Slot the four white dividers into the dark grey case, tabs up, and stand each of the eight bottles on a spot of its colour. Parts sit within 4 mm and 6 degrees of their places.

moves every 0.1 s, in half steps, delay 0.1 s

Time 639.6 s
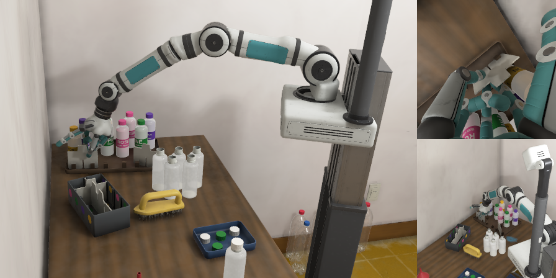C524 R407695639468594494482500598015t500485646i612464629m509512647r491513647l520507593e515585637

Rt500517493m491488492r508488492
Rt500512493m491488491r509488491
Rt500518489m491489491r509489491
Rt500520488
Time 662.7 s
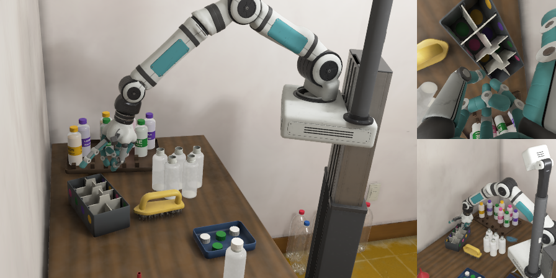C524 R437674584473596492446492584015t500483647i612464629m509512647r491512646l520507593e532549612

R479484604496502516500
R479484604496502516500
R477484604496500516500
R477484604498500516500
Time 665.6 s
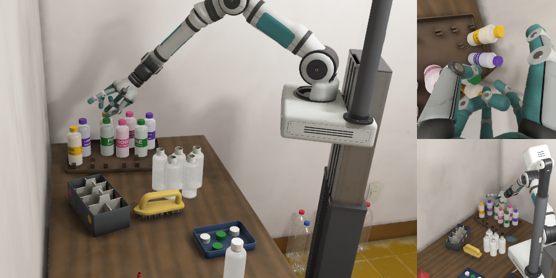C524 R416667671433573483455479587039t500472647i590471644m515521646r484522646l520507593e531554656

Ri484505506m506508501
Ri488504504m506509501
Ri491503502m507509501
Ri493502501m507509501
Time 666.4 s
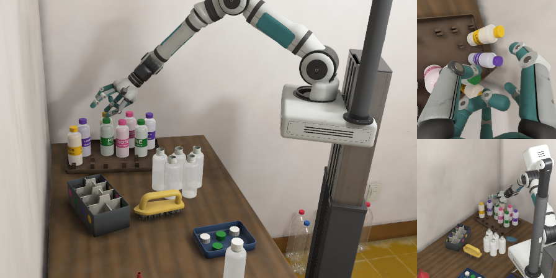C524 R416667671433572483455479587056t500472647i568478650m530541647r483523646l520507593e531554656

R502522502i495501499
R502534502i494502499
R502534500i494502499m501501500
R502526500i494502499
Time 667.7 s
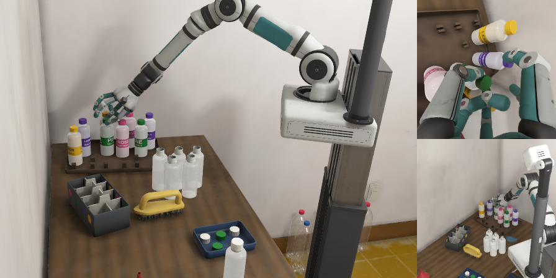C524 R416675671433573483455479587052t500480647i555482647m534546646r486519648l520507593e528560657

Rt500506499r504495498
Rt500507498r506493497
R502498500t500508497r507490496
Rt500508495r508488494
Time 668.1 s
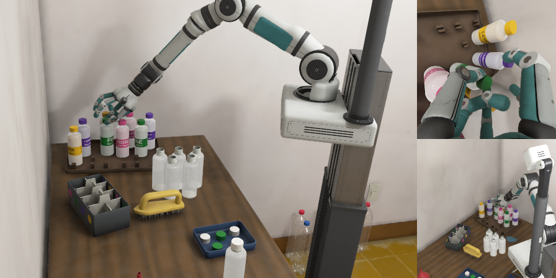C524 R416675671433573483455479587050t500482648i555482647m534546646r487519648l520507593e528560657

Rt500508494r507486493
Rt500507493r506486493
hold
hold
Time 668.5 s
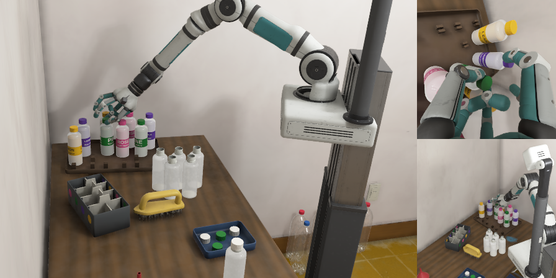C524 R416676671433573483455479587050t500480645i555482647m534546646r488518648l520507593e528560657

hold
hold
hold
R502494498
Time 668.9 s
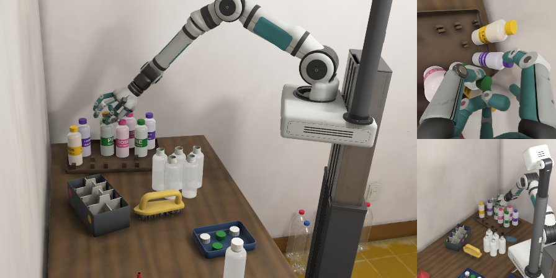C524 R416676671433573483455479587050t500480645i555482647m534546646r488518648l520507593e528560657

hold
hold
hold
R504490501
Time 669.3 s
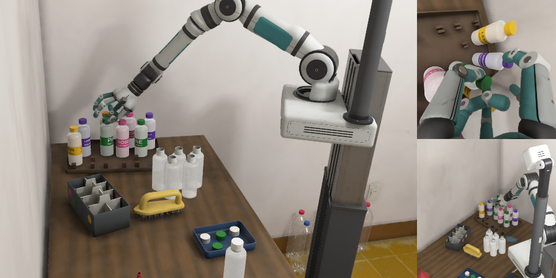C524 R416675671433573483455479587050t500480645i555482647m534546646r487518648l520507593e528560657

R504480501
R504466501
R504458501
R504462501
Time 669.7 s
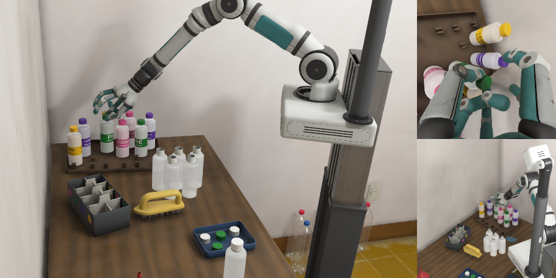C524 R416669671433572483455479587050t500480645i555482647m534546646r487518648l520507593e530556656

R504474501
R502486502
hold
hold
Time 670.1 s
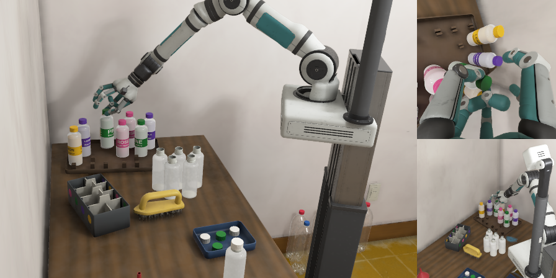C524 R416666671433573483455479587050t500480645i555482647m534546646r487518648l520507593e531554656

hold
hold
hold
hold
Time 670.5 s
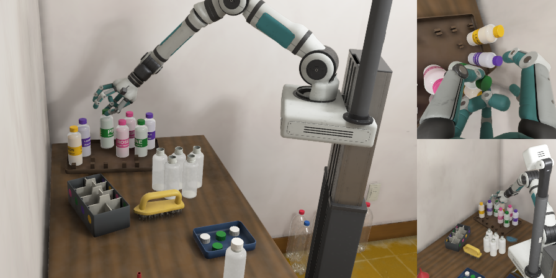C524 R416666671433573483455479587050t500480645i555482647m534546646r487518648l520507593e531554656

hold
R502498500
hold
hold
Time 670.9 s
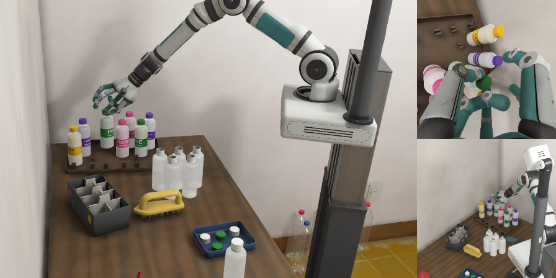C524 R416667671433573483455479587050t500480645i555482647m534546646r487518648l520507593e531554656

hold
R504488501
R504478501
R504462501
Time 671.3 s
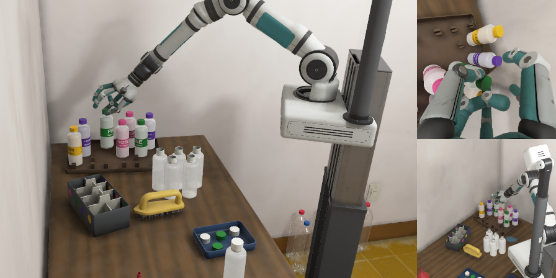C524 R416665671433573483455479587050t500480645i555482647m534546646r487518648l520507593e531553656

R504446501
R504428501
R504418501
R502420500
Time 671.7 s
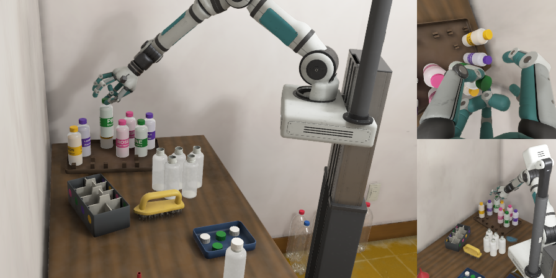C524 R416649671433572483455478587050t500480645i555483647m534546646r487518648l520507593e536546654

R503432496
R506448487
R512464471500496500500
R517478452500492502500
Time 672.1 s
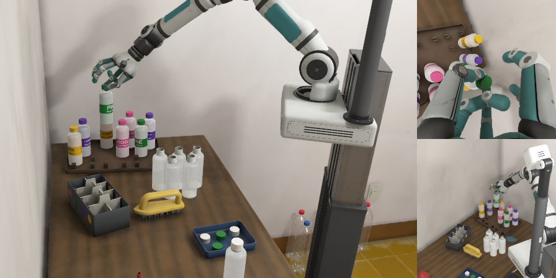C524 R417640668433573482454479586050t500480645i555483647m534546646r487518648l520507593e541540652

R522488432500488502500
R526496415500486500500
R530500403502484500500
R531502397502484500500
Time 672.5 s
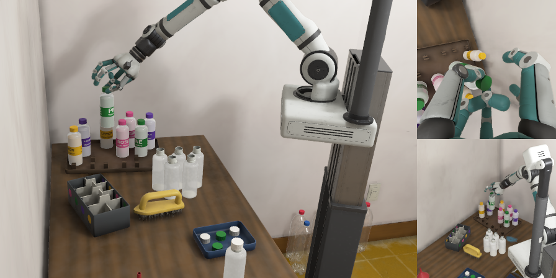C524 R422639647435572476444477580050t500480645i555483647m534546646r487518648l520507593e544535645

R531502397500484502500
R533502398500482502500
R533502400500482500500
R533500400500482500500
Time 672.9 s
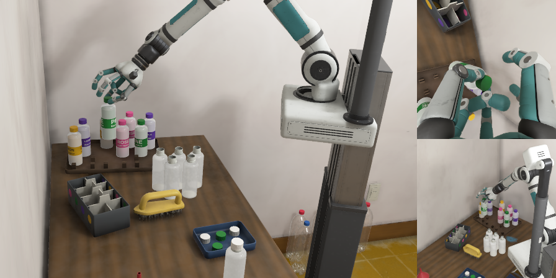C524 R428640627438572469436476573050t500480645i555483647m534546646r487517648l520507593e546531637

R533502398500482500500
R533502398500484502500
R531502397500484502500
R531502399502482502500
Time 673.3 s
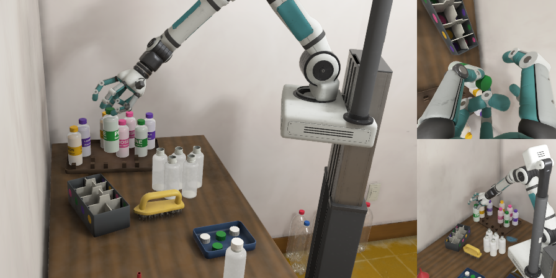C524 R434641604441572462428475565050t500480645i555483647m534546646r487517648l520507593e548530629

R533502400502482500500
R533502400500484500500
R533502400500484502500
R531502399500482502500
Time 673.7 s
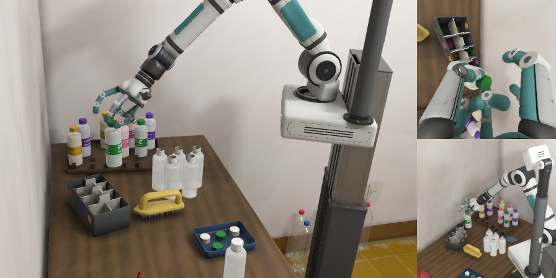C524 R441643578447572455420474554050t500480645i555483647m534546646r487517648l520507593e549530622

R531502399500482502500
R530502405500484502500
R528504417500486500500
R521512436498488500500
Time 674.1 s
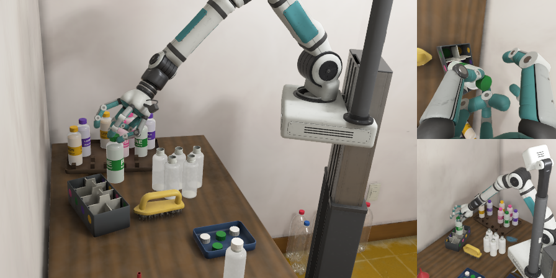C524 R446644557452572450414473544050t500480645i555483647m534546646r487517648l520507593e549531614

R517518454498492502500
R510518475500496502500
R505512491500498500500
R504506501
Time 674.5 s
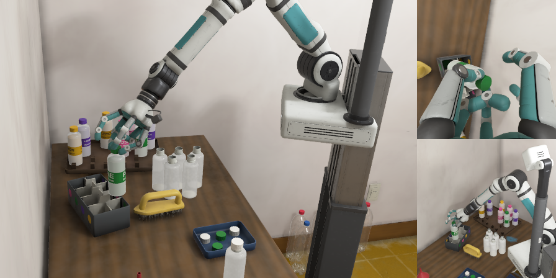C524 R447648552453571448413473542050t500480645i555483647m534546646r487517648l520507593e547534611

hold
hold
hold
hold
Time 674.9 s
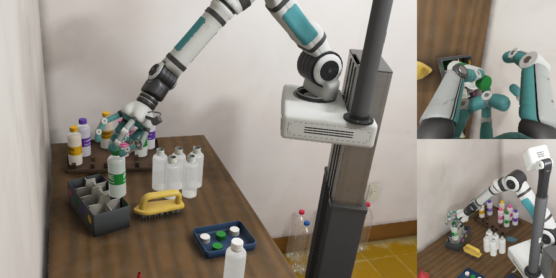C524 R447649552453571448413473541050t500480645i555483647m534546646r487517648l520507593e547534610

hold
R504496503
hold
hold
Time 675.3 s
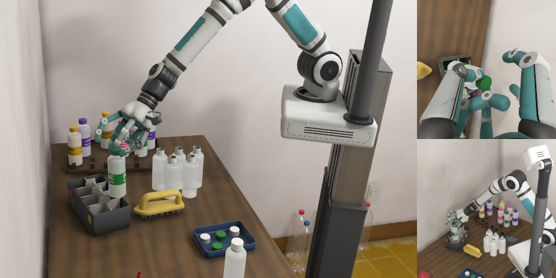C524 R447649552453571448413473541050t500480645i555483647m534546646r487517648l520507593e547534611

R503504505
R503514505
R503528505
R503536505502498502500
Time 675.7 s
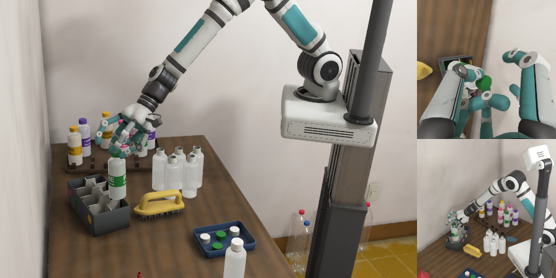C524 R447652552453571448413473541050t500480645i555483647m534546646r487517648l520507593e545535610

R504534503
R504526503
R504526503
R504528503
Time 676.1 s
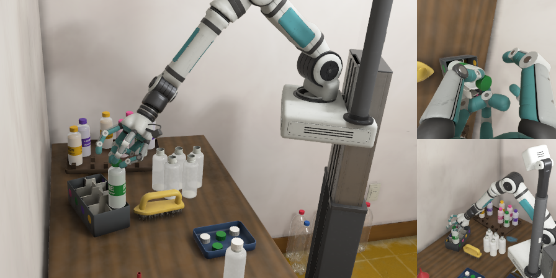C524 R447660553453571448413472540050t500480645i555483647m534546646r487517648l520507593e541539609

R504540503
R504548503
R502552502
R502544502
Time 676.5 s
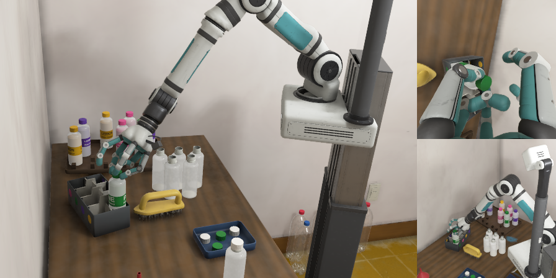C524 R447670553453571448413472540050t500480645i555483647m534546646r487517648l520507593e536545607

R504532503
R504516503
R504506503
hold
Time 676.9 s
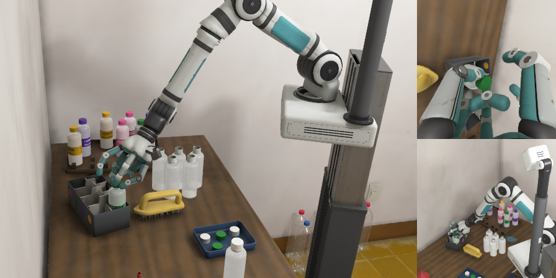C524 R447676553453571448413472540050t500480645i555483647m534546646r487517648l520507593e534549606

hold
Rt500490500r496506500
Rt500489499
Rt500490497r496506499
Rt500495500r497504500
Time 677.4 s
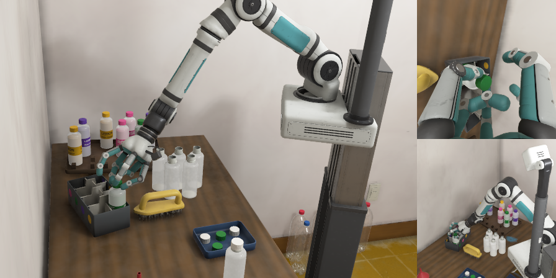C524 R447676553453571448413472540060t500471644i555483647m534546646r484522647l520507593e534549606

Rt500500502r499501500
Rt500502503
hold
hold
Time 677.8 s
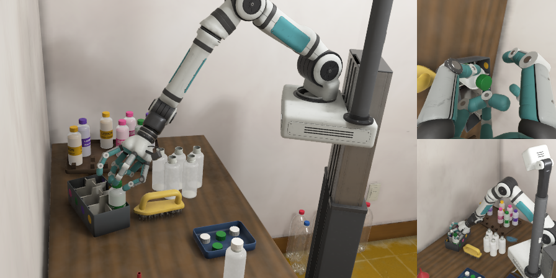C524 R447676553453571448413472540061t500471646i555483647m534546646r483523647l520507593e534549606

hold
Rt500500501
hold
Rr500500499
hold
R502488500
R502476500
R504458503
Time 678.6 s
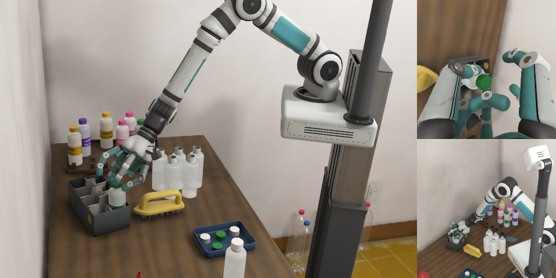C524 R447673552453571448413472540061t500471647i555483647m534546646r483523646l520507593e535547606

R503448507
R501452520500504500500
R497464538498508498500
R493476566498510498500
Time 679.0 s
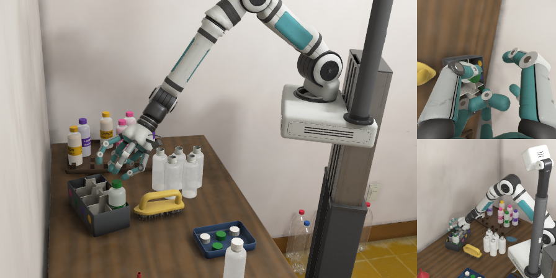C524 R447664557452571449414473543061t500471647i555483647m534546646r483523646l520507593e539541610

R489486587500514498500
R487492601500516498500
R487496605500516498500
R487496607500518500500
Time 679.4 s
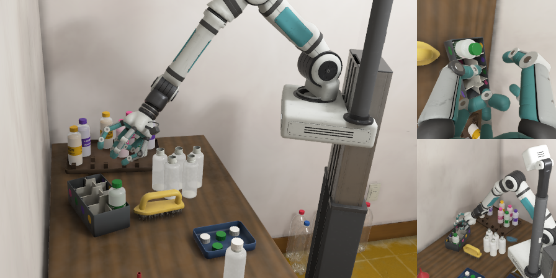C524 R444662575448572454418474551061t500471647i555483647m534546646r483523646l520507593e540538619

R487496607500518500500
R487496607498518498500
R488498609498518498500
R488498609500518498500
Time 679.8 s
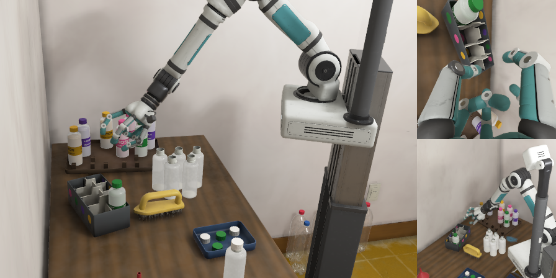C524 R441662598443572460425476562061t500471647i555483647m534546646r483523646l520507593e540537628

R487496607500518498500
R485496607500518498500
R487498607500518498500
R486498609500518498500
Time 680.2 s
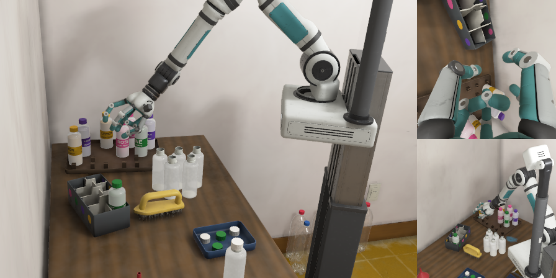C524 R438662625439573469435477572061t500471647i555483647m534546646r483523646l520507593e540537637

R486496609498518498500
R487496607498518500500
R487496607500518500500
R487498605500518498500
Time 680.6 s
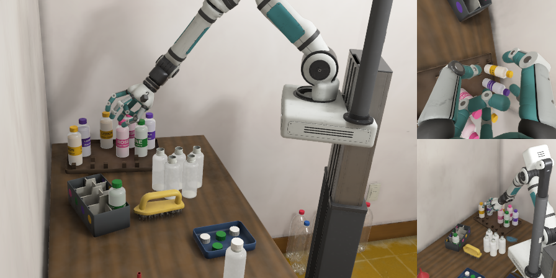C524 R434662648437574476445478581061t500471647i555483647m534546646r483523646l520507593e540539647

R487500601500518498500
R489508587500514500500
R492514568500512500500
R496518540
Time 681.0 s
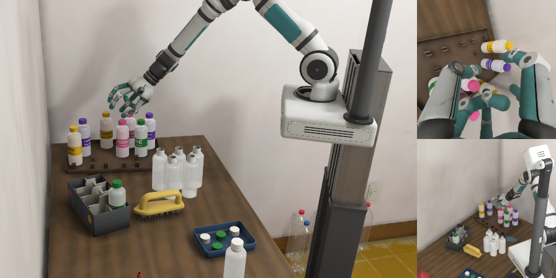C524 R432663666435574482453479586061t500471647i555483647m534546646r483523646l520507593e538543654

R500518516500504500500
R501512504
hold
hold
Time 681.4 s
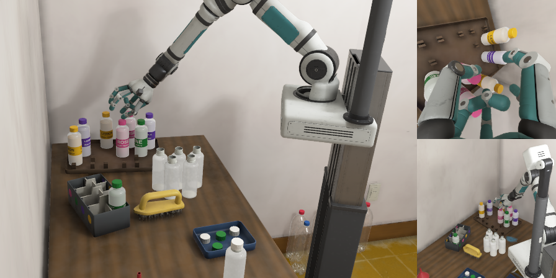C524 R431667670435574484455480587061t500471647i555483647m534546646r483523646l520507593e537545655

hold
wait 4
R502506500500498500500
R502516500
R502530500
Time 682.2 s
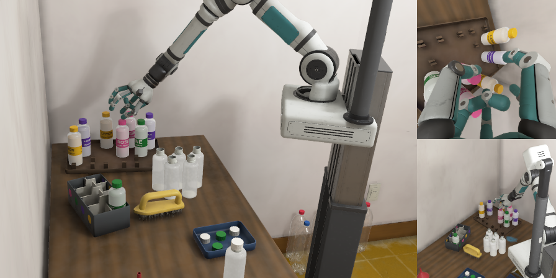C524 R431668670435574483454480587061t500471647i555483647m534546646r483523646l520507593e536546656

R502536500
R502530500
R502518500
R504508501
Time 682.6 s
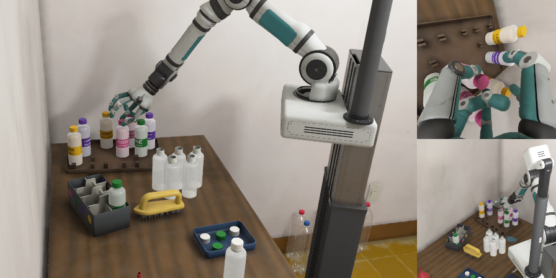C524 R431675670435574483454480587061t500471647i555483647m534546646r483523646l520507593e533550657

hold
hold
hold
Rt500510500r504494501
hold
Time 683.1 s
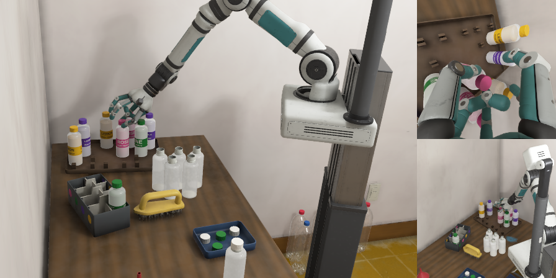C524 R431676670435574483454480587061t500472647i555483647m534546646r483523646l520507593e533551657

Rr504494500
Rt500504499
Rt500505498r504495498
Rt500507497r505493497
